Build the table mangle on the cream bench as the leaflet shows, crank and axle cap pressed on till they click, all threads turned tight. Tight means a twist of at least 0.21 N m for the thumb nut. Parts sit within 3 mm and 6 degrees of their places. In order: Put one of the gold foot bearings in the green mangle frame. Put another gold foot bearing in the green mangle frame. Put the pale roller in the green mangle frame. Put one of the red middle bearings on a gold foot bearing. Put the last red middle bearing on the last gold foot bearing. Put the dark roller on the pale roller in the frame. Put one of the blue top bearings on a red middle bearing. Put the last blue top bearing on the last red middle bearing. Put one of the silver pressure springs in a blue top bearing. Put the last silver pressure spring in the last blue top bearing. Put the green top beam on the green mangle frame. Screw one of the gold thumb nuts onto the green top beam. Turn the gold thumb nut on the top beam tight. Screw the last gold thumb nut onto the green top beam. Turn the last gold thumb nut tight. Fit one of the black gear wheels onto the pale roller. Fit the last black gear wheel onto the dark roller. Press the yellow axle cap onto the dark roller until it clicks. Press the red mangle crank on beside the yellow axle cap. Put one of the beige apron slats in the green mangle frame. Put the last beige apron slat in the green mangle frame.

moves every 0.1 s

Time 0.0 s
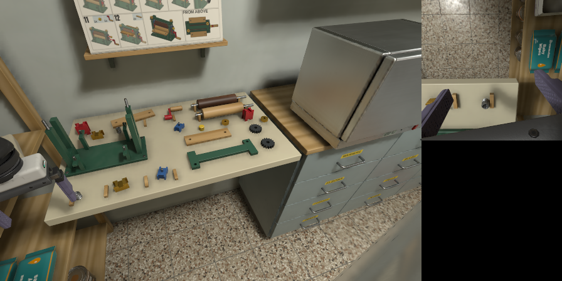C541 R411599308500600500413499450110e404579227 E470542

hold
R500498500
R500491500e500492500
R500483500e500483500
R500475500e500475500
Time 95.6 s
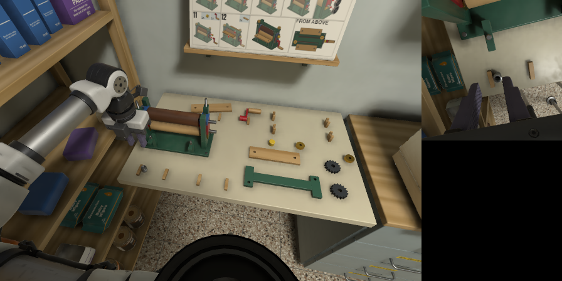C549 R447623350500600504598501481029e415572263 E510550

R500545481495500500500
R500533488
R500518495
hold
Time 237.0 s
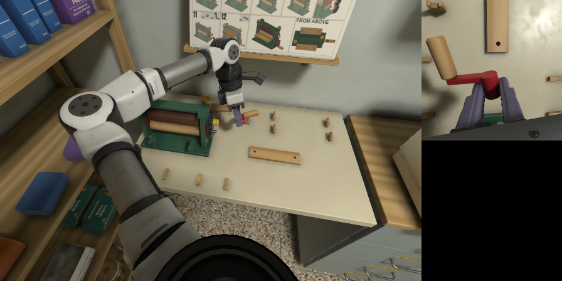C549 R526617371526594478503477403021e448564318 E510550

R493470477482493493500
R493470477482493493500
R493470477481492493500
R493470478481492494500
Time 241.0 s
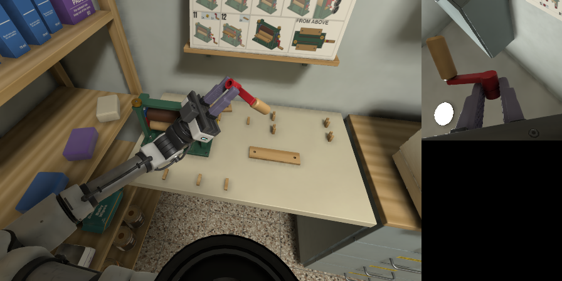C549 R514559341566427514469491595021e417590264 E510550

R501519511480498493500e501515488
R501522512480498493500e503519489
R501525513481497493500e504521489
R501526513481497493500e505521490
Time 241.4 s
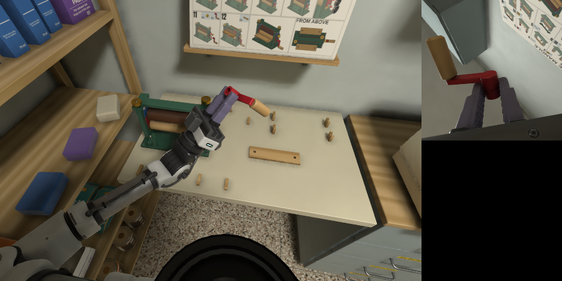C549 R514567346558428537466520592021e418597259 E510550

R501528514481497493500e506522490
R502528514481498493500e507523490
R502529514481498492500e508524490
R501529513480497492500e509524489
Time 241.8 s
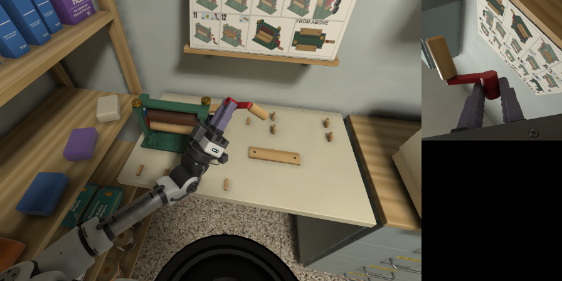C549 R515579351550435557467547582021e421607255 E510550

R501529513481497492500
R501529513481497492500
R501529513481497492500
R502529512481497492500e512522492
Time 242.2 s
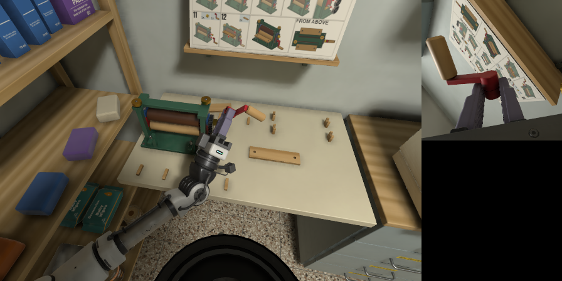C549 R515590357540448575470570565021e426617251 E510550

R502530512481497491500e510517496
R501531512481497491500
R501531512481497491500
R501530512481497491500
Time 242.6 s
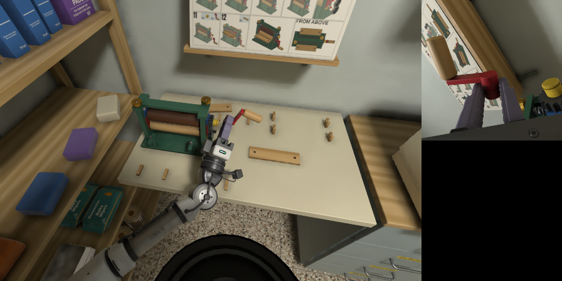C549 R516603362531465588477588543021e429623250 E510550

R501530512481496491500
R501529510483496492500
R501519506489498495500
R501508502
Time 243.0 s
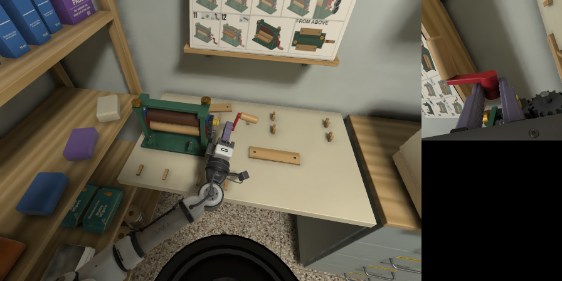C549 R516614366525483595486597521021e430624254 E510550

R500501501499500500500
R500500500
hold
R500506502496499498500
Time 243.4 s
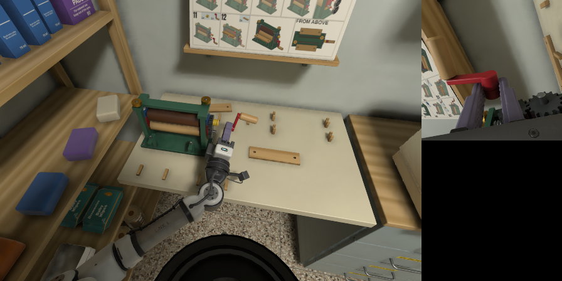C549 R516614366525484596486597520021e430624255 E510550

R501517506489498494500
R501527510484497491500
R499531511482496491500
R492526510485496493500
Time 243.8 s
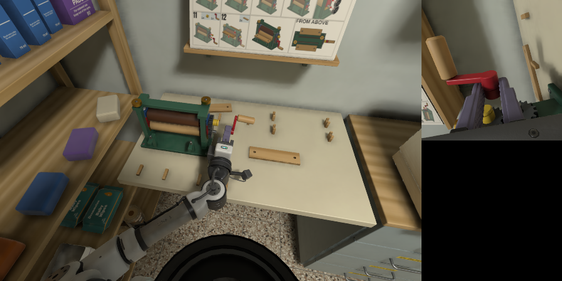C549 R516623369520500598495600501021e430624259 E510550

R484517508490498495500
R482508506495499497500
hold
hold
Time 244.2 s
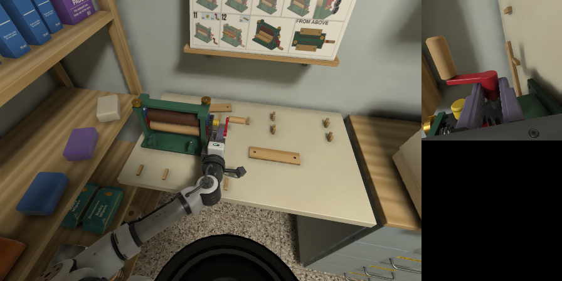C549 R511628372519508598500600491021e428621259 E510550

R500500500
hold
hold
R497500500
R494500501499500500500
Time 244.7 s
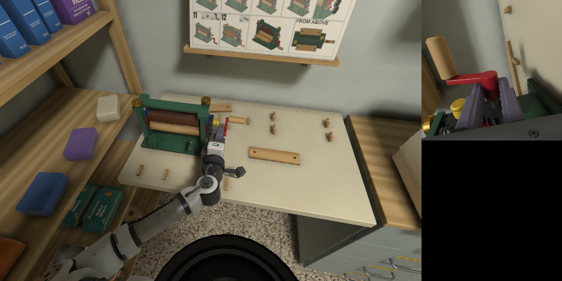C549 R511628372518508598500600492021e428621259 E510550

R492499502
R493499502
R495500501
hold
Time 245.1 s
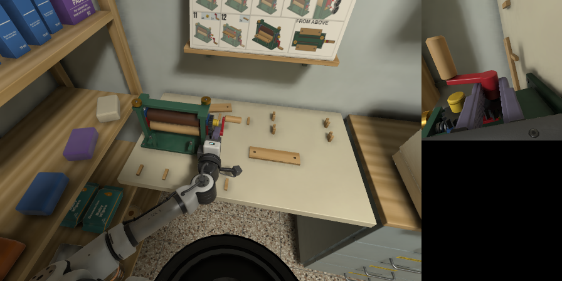C549 R508628372519509598499600491021e427619258 E510550

hold
hold
R497500500
R493500501
R490500502
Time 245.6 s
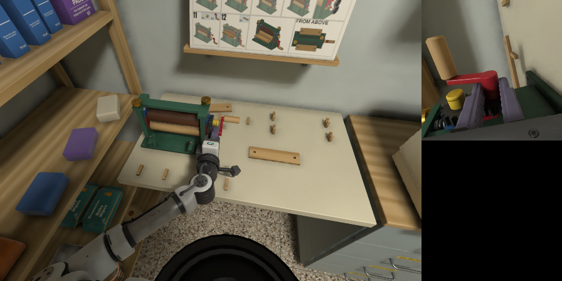C549 R507628373519509598499600491021e426618257 E510550

R490499502
hold
R493500502
hold
hold
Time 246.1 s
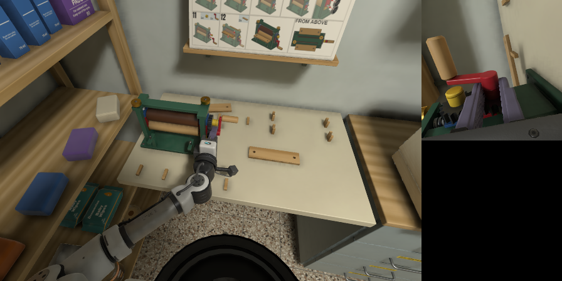C549 R506628373520509598500600491021e426617256 E510550

R499500501
R503500500
R506500499
R507500499
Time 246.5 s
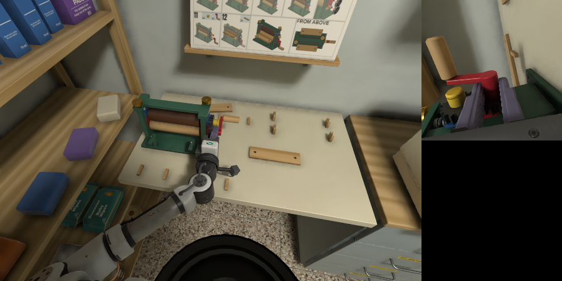C549 R507628373518509598499600491021e427618257 E510550

hold
hold
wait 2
R499500500
R497500500
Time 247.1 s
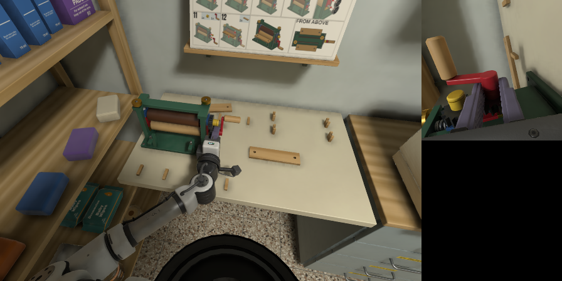C549 R507628373518509598499600491021e427618258 E510550

hold
hold
hold
R499500501500500500510
R499500501500500500507
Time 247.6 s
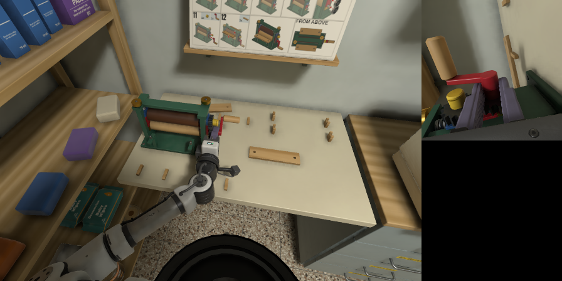C549 R507628373519509598499600491021e426618257 E510550

hold
R500500500
R500499497
R498498485
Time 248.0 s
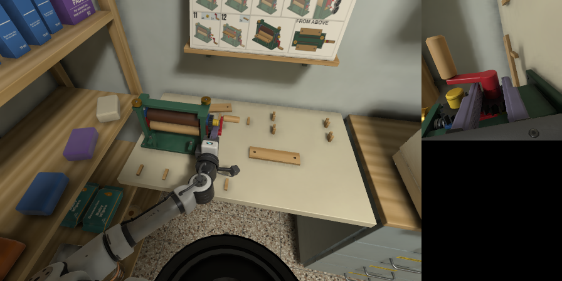C549 R507628372519509598499600491028e426618257 E510550

R497498474
R497498478
hold
hold
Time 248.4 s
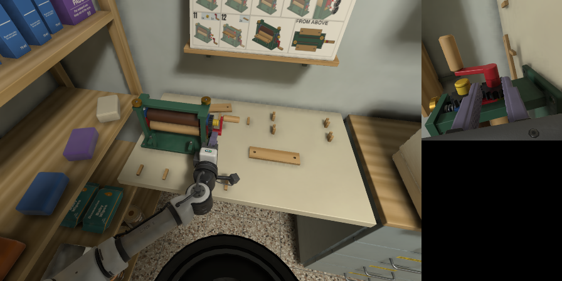C549 R505627365519509598499600491028e425616250 E510550

hold
hold
R510496499500503499504
R518491498501507497500
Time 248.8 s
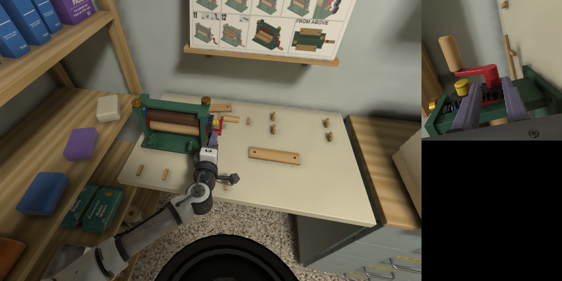C549 R507627365520509598500600491028e425616251 E510550

R518484498501513495500
R512478500501517494500
R508475501500519493500e485468499
R507475501499520493500e485463503
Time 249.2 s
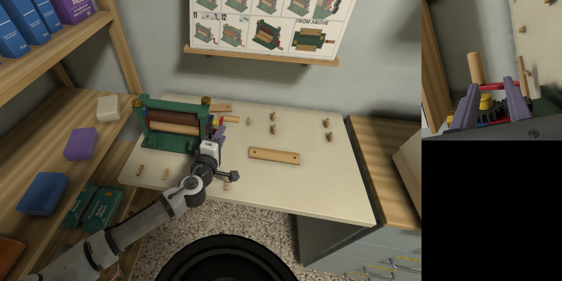C549 R513619365540506591506599491032e421609251 E510550

R507476500498520495500e486459507
R507477500496520496500e489463508
R507477499494520497500e492468508
R506477499493520498500
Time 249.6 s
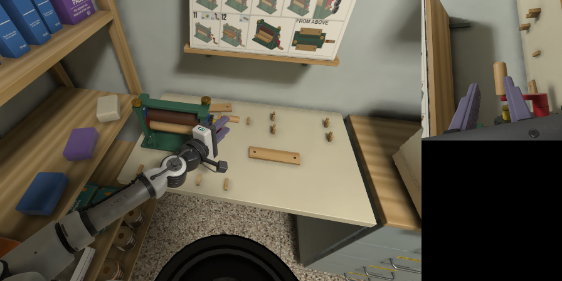C549 R516609365564507576509598484032e417593254 E510550

R506477499492519500500e497479510
R506478499491519501500e499486513
R505483499489518503500e500489516
R505485499488517503500e501489520
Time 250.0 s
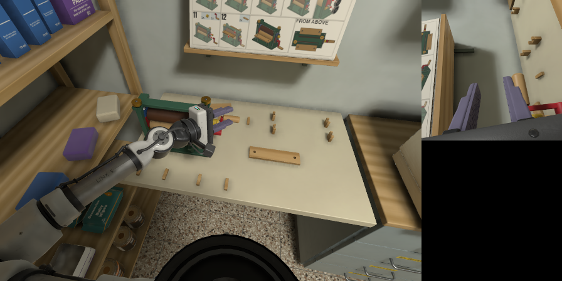C549 R518601364582517555501595470032e416586259 E510550

R506489500488515505500e502489523
R506495500487514506500e504487527
R506501501487513508500e505477530
R505504501486512510500e507478532
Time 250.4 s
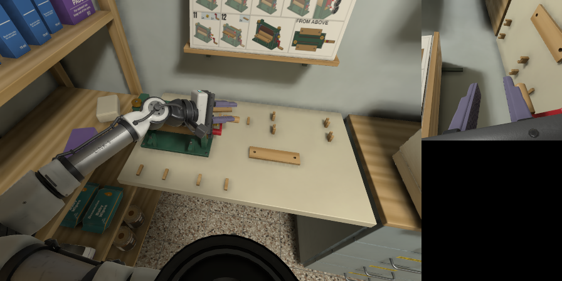C549 R520598364589532534486588455032e417580270 E510550

R505506501486511512500e509479533
R505507502486509512500e510476531
R504507502487508513500
R503507502487506515500
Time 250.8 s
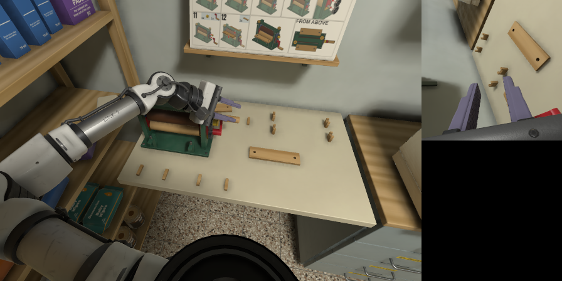C549 R522601365585551514465574443032e421570282 E510550

R503507502488504516500
R503506503489503517500
R502506503489502518500
R501506504490500519500e522472525
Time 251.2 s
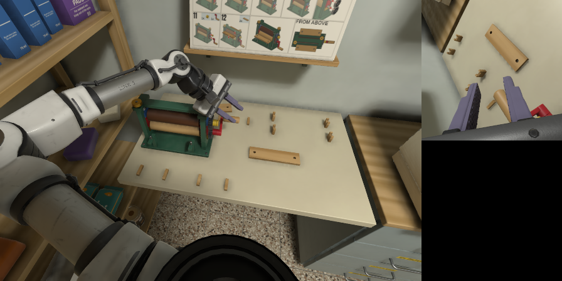C549 R523604366571571500447553434032e428554293 E510550

R501506504491498519500e521479522
R501505503492497519500e520485521
R501504503493496519500e521483520
R501504503495495519500e520488519
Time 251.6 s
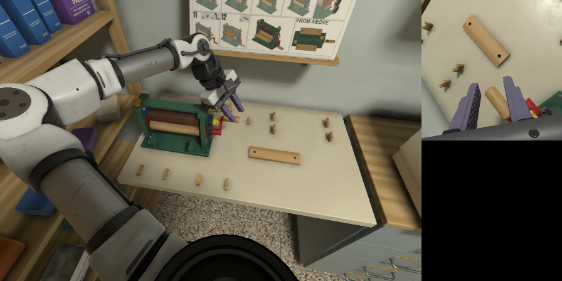C549 R524606367550586493438530427032e437547302 E510550

R500504504496494519500e519493519
R500504504497492519500e517498518
R500503504498491519500e517500518
R500503503499491519500e517501517
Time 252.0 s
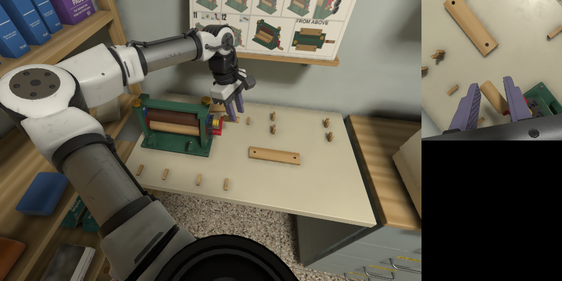C549 R524607369526596493441510420032e444545309 E510550

R500502504501490518500e519497516
R500502504502490518500e519496515
R500501504503489518500e519496514
R500501504504488517500e519500515
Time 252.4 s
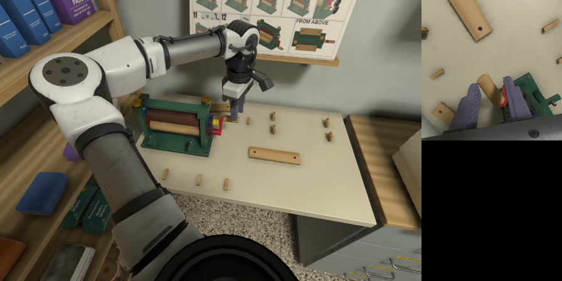C549 R524608370502600497452498412032e452544316 E510550

R500501504505488516500e519496512
R500501504505488515500e519497512
R500501504506487515500e520500513
R500502504507487515500
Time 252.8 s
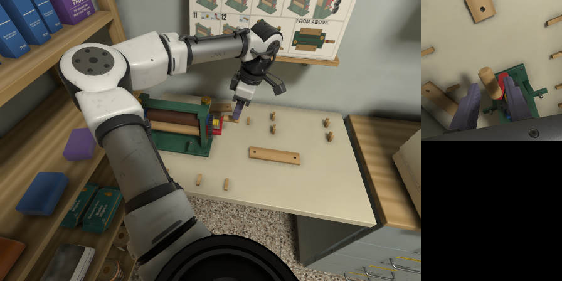C549 R523608372481598503469496405032e459544321 E510550

R498506504507489513500
R496509504505492510500
R497508502503495505500
R499503501501498502500
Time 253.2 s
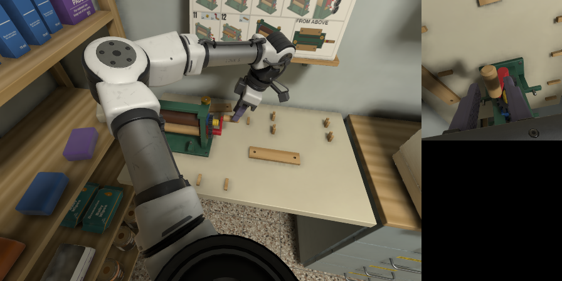C549 R522611373467594506481500402032e465543324 E510550

R500500500
hold
hold
R496510501
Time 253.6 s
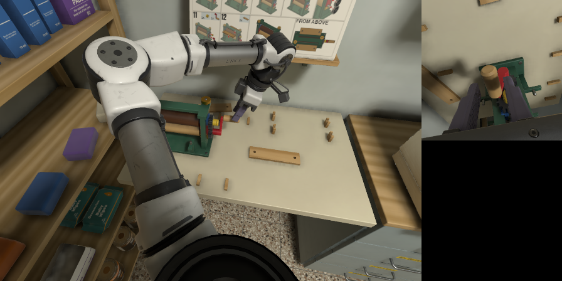C549 R522611373466594506481500402032e465543324 E510550

R493519502500500500493
R492525505
R495525509
R497524514e504512506
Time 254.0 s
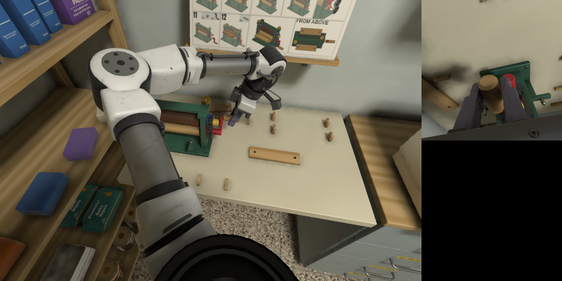C549 R520621376466594506481500402025e464548325 E510550

R499524516
R500525515
R500527512
R500528509
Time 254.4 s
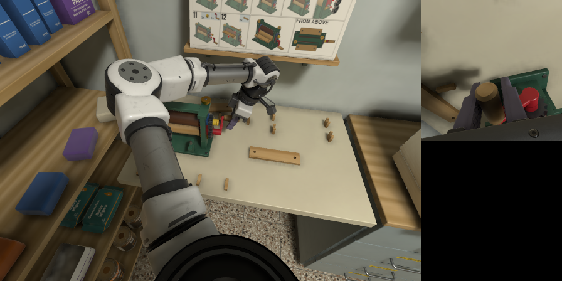C549 R520631382466594506481500402025e467554328 E510550

R500528505e504514505
R500528498e501512503
R500526491e498510501
R500520482
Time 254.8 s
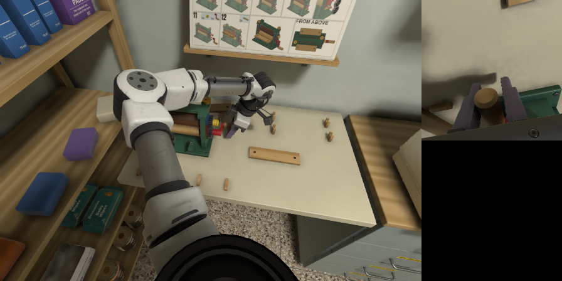C549 R520643381466594507481500402026e468559329 E510550

R500514476
R500506473
R499499471
R498496478
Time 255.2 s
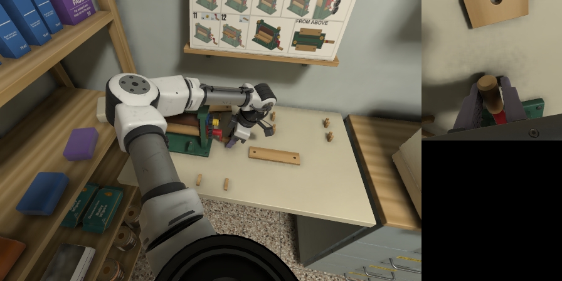C549 R519645372467594507481500402025e464561329 E510550

R498501487
R499502494
R499499497
hold
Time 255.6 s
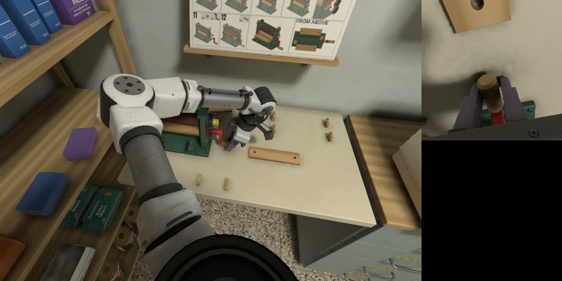C549 R519645369466594506481500402025e462560327 E510550

hold
hold
hold
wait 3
R503492499500500500533e503492500
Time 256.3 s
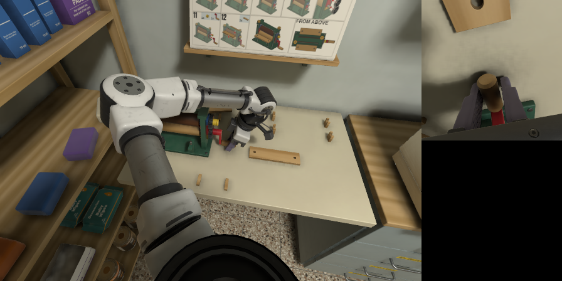C549 R519645369466594506481500402025e462560327 E510550

R509483498500500499500
R523479495500500496500
R538482491499500492500
R551490487497500488500e514505508
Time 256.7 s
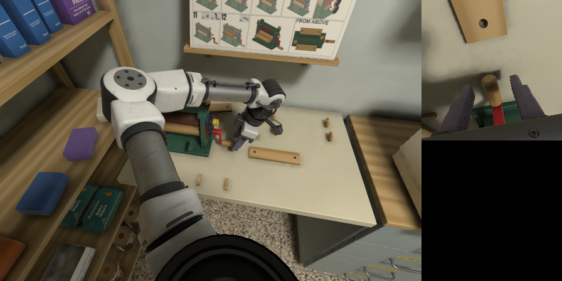C549 R527638367471596506481501402056e464557328 E510550

R559496486497500485500e515510509
R563500485497500483500e517514510
R561501485497500483500e515518509
R547505488497500487500e512516507
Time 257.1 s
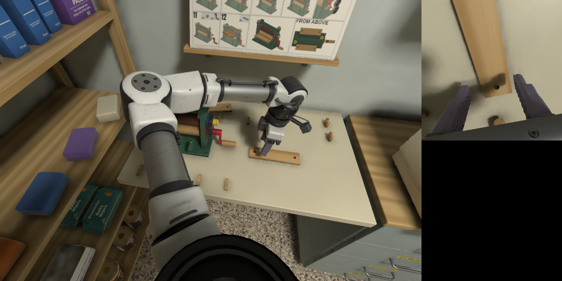C549 R551637361493600501481500402058e471562331 E510550

R530510492498500492500
R514509496
hold
hold
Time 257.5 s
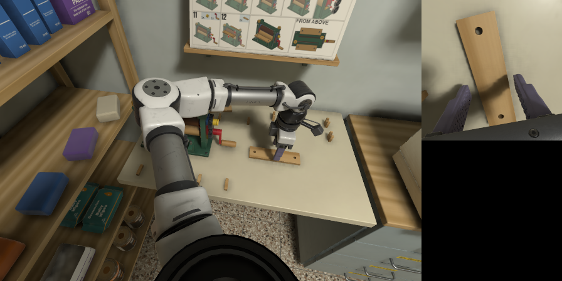C549 R559640358500600500481499402058e474566333 E510550

hold
hold
R499508501
R499516500
R500519500
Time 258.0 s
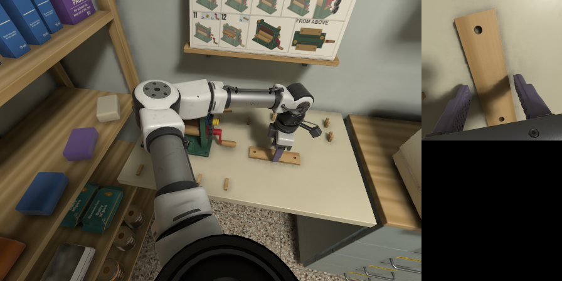C549 R559643359500600499481499402058e474568333 E510550

R500515500
R500508500
R500503500
hold
R500500500500500500460
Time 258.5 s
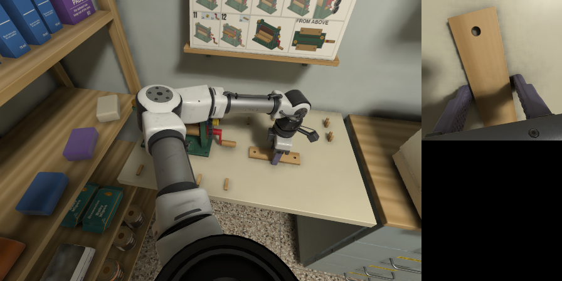C549 R559647359500600500481499402058e474570333 E510550

R500500500500500500460
R500500500500500500460
hold
R500500500500500500460
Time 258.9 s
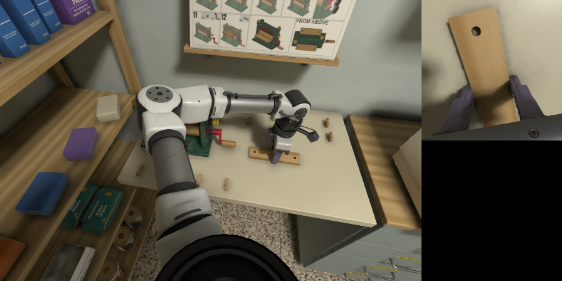C549 R559647359500600499481499402047e474570333 E510550

R500500500500500500490
R500500500500500500490
R500500500500500500490
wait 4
R498488500
R494476498e494485497
R480468493501500500500e479479490
R464470486502500500500e462478481
